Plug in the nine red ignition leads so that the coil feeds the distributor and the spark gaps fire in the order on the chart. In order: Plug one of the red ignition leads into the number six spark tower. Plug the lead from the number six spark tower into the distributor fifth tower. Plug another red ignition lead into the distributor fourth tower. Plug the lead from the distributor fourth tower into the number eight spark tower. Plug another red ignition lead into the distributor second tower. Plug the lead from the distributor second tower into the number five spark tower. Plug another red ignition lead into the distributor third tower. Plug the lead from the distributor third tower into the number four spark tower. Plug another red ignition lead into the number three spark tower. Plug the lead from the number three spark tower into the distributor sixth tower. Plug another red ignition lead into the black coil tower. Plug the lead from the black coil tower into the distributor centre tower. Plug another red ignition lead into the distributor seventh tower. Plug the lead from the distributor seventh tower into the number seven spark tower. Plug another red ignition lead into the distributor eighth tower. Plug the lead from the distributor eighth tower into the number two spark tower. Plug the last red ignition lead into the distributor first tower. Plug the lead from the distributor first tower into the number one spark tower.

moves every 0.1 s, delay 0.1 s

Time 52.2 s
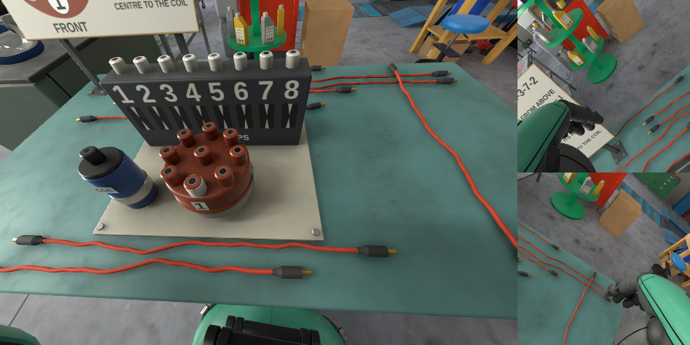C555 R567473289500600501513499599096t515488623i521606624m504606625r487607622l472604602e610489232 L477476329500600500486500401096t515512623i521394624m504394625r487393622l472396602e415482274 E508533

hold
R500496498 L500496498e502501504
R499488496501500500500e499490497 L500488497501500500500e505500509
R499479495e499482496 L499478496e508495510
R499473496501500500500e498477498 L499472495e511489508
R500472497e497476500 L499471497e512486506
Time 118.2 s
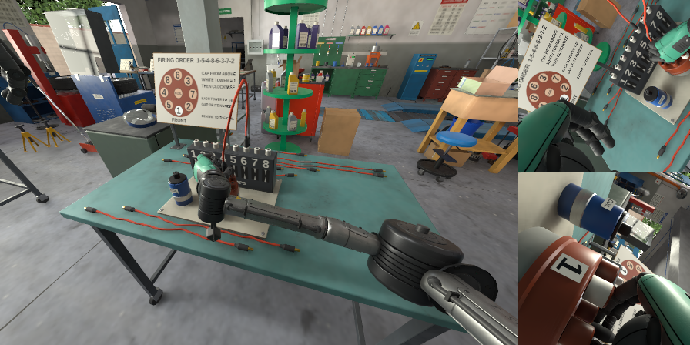C534 R473571361538526589408501539015t515532624i524562626m507562626r490540566l479539559e558567288 L404513318474596513446497416024t515473624i524434625m506434625r490460566l478461559e375529246 E500522

R500497499t499500500m500497500
Rt501513496i499492497m499494497r500500499l500500499
Rt502523491i498487495m499490494r500500497l500500497
Rt502521492i498488496l501500497
Rt502523491i498488496m499490495r500500497
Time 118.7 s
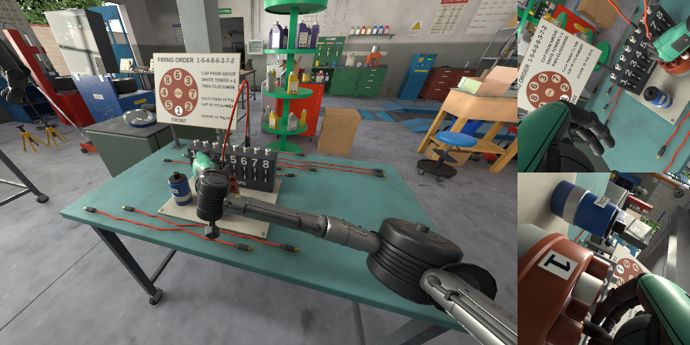C534 R473570361538526589408500539010t516534624i524559625m506558625r490540565l479539558e558567288 L404513318474596514446497416024t515473624i524434625m506434625r490460566l478461559e375529246 E500522

Rm499490495r500500497l501501498
R500500499l500500498
R500501499500500502500r500500497l500500498
R500503500499500503500i497487495r500500497l500500498
R501506500498500504500t502524490m500489494l500501498
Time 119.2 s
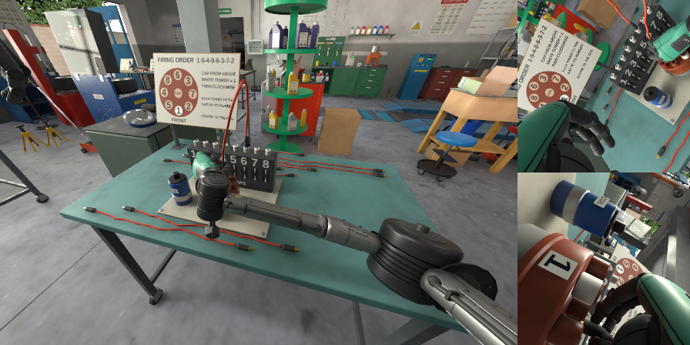C534 R473570361538526589408500539009t516534624i524559625m506558625r490540561l479539555e558567288 L404513318474596514446497416024t515473624i524434625m506434625r490460566l478461559e375529246 E500522

R502508500497500505500t503527488i497485494m500488493r500501498l500501498
R502510500497500505500t505529486i497484493m499486492
R502513500497500505500t506530486i497483493m499484492r500501499l500501499
R502514500497501505500r499501499l500501499
R502515501496501503500t507530486m500484492
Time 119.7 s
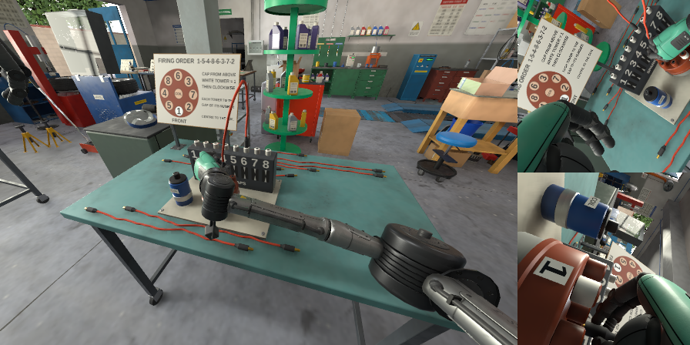C534 R473571362534532589408491538008t512536623i523559625m505559625r491541557l479541552e559569287 L404514318474596514446497416024t515473624i524434625m506434625r490460566l478461559e375530246 E500522

R502513501
Rr500501499
hold
hold
R501509500499500496500
R500506500501500492500
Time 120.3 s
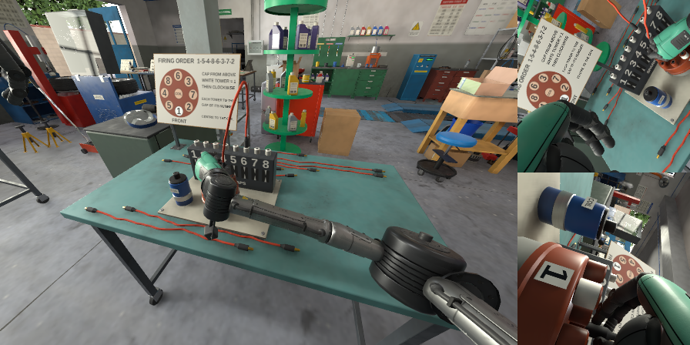C534 R473572362533534588409488539008t511536623i523559625m504559625r490542556l478541551e559570287 L404513318474596514446497416024t515473624i524434625m506434625r490460566l478461559e375530246 E500522

R499503500502501490500
R499501499502501490500
R499501499501500493500
hold
R500501499t504531485m501486493r500501499
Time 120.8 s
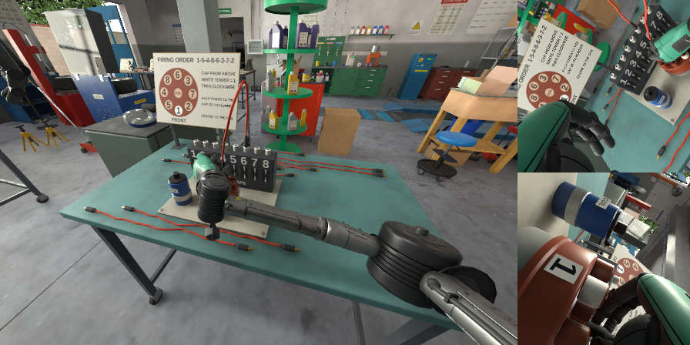C534 R473571361537526589408499539009t514535624i523559625m505558625r490542556l478541551e558568287 L404513318474596513446497416024t515473624i524434625m506434625r490460566l478461559e375529246 E500522

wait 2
R500501499
hold
R500501499
Rt502531485
hold
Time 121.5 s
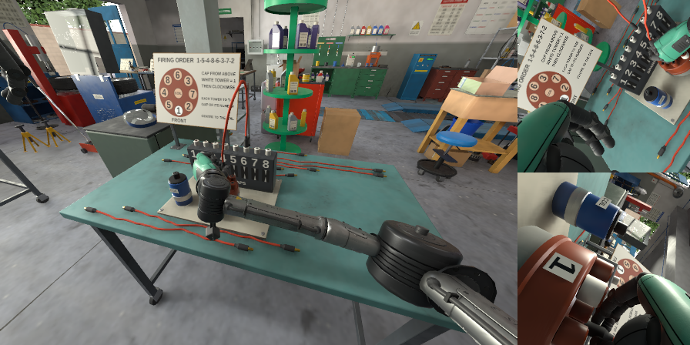C534 R473571361537526589408500539009t514535624i523559625m507559625r490543556l478541551e558568287 L404513318474596514446497416024t515473624i524434625m506434625r490460566l478461559e375529246 E500522

hold
Rt501516494i499492497m499492496
Rt501500500i500499500m500499500
Rt500499500i500501500m500501500
Rt500499500i500502500m500502500
Rt500499500i500502500
Rt500498500i500503500m500502500
Rt500496500i500504500m500505499r500499504l500500502
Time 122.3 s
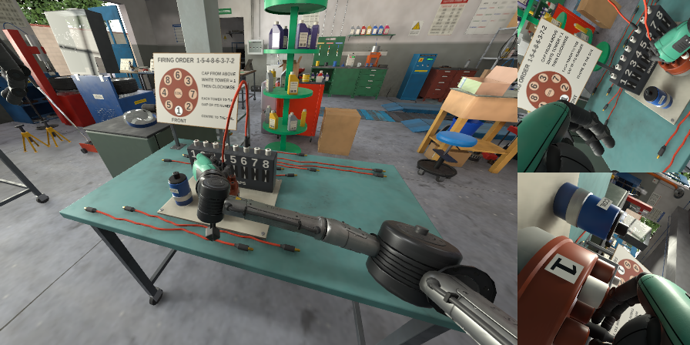C534 R473571361538526589408500539015t514532624i524561626m507561626r490543556l478541551e558568287 L404513318474596514446497416024t515473624i524434625m506434625r490460566l478461559e375529246 E500522

Rt501497500i500503500m499504499r500499503l500499503
Rm499502500r500498507l501498506
Rr500499504
R497498493l500500503e499497502
R492494482499499500500r500500502l500500502
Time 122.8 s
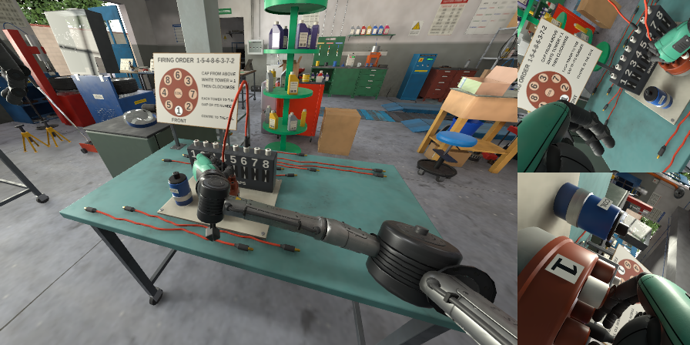C534 R473571361538526589408500539021t515529624i524565626m506565626r490541562l479539557e558568287 L404513318474596514446497416024t515473624i524434625m506434625r490460566l478461559e375529246 E500522

R493486468496499501500r500500502l500500502
R501475455492499503500
R518467456489500505500t500499501i500501500m500501500r500500502
R538464468486501506500
R553465482485501507500t500499500i500501500e537492498
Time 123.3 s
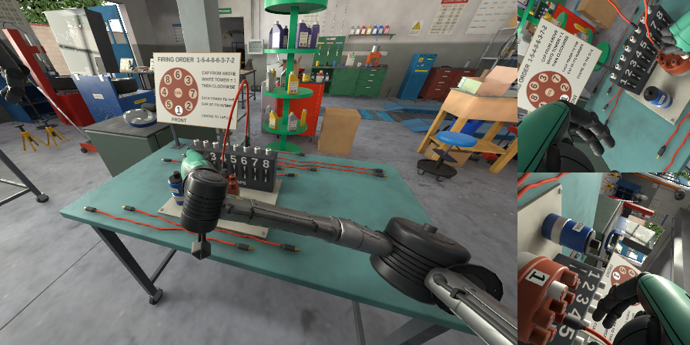C534 R475560342534539586407500537023t515528625i524565626m506565626r490541565l478539559e560566288 L404513318474596514446497416024t515473624i524434625m506434625r490460566l478461559e376529246 E500522

R561468490486502507500
R564472495488502506500
R564475497490502506500
R565476497491502506500
R566478497492503505500
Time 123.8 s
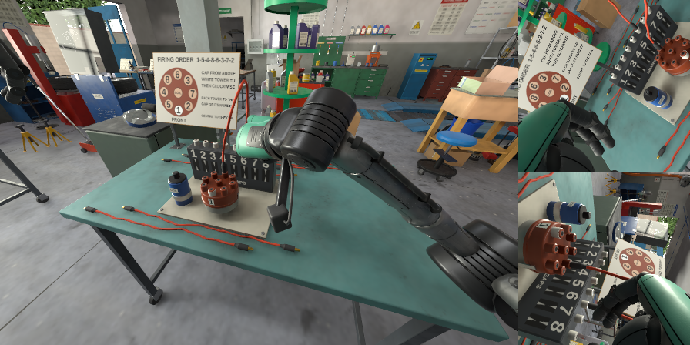C534 R503547337529558576408497538024t515527624i524566626m506566626r490541565l478539559e581564284 L404513318474596514446497416024t515473624i524434625m506434625r490460566l478461559e375529246 E500522

R567480496493503505500
R566481494494503505500
R566481491494503504500
R566482489495504504500
R565483486496505503500
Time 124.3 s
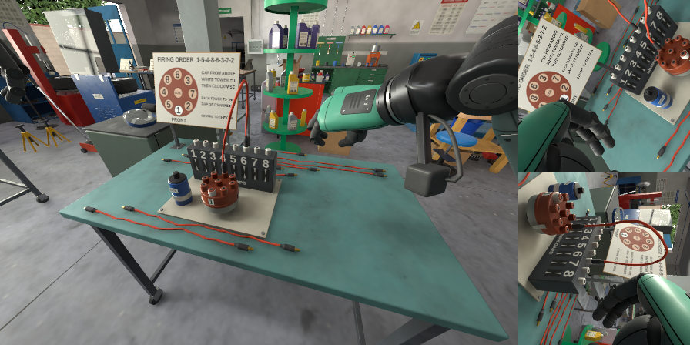C534 R541536333526570566410492543024t515527624i524566626m506566626r490541565l478539559e603562270 L404513318474596514446497416024t515473624i524434625m506434625r490460566l478461559e375529246 E500522

R565484484496505503500
R564484482496505502500
R563484480496505502500e520496467
R563484477496506501500e514499472
R562484476496506501500e509501478
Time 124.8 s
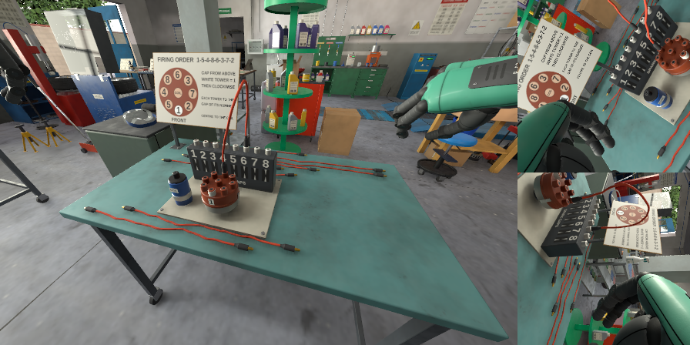C534 R574528323527575560414491551024t515527624i524566626m506566626r490541565l478539559e617559251 L404513318474596514446497416024t515473624i524434625m506434625r490460566l478461559e375529246 E500522

R553486478497505501500
R539490483498504501500
R523494490498503500500
R510497496
R503499499
